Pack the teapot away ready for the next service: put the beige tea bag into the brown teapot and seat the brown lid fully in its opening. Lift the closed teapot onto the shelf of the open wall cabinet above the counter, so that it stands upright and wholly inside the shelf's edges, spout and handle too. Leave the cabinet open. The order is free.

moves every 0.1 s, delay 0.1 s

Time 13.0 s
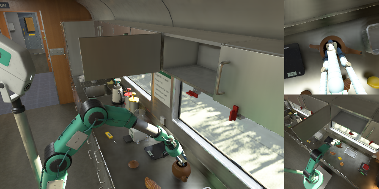C524 R568750511545587521576475440049e439615450

R498499500
R490496502500498500500
R479491505500497500500
R465486508500496500500
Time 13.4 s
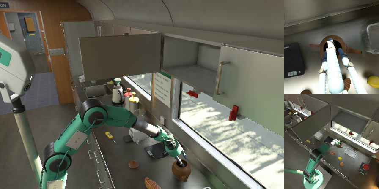C524 R567749511545587522577475441051e437614449

R455486509500494501500
R449488510500493501500
R447491511499493501500
R446496511499494502500
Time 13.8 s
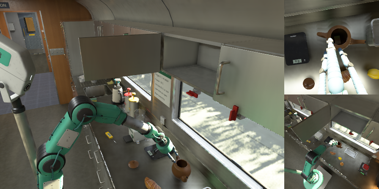C524 R549744515543587525581475447051e424608446

R445501511499494502500
R445506510499493502500
R445507511500493502497
R445508510500494502500
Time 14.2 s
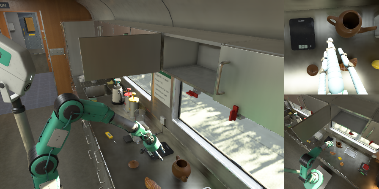C524 R526744519540587527586475455051e411603443

R445508510499494502500
R445508510499494502500
R446509510499494502495
R446512511500493502500
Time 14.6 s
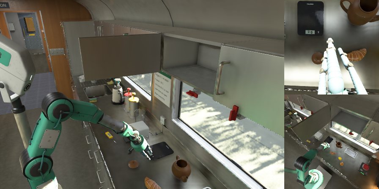C524 R504747524537588530590475463048e400600440

R448517512500493502500
R453524512499493502500
R461527513499494501500
R472527510500495501500
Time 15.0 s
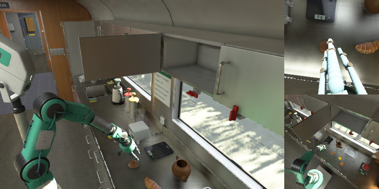C524 R482754528533589532593476472046e394600438

R483522508500496501497
R492513505
hold
hold
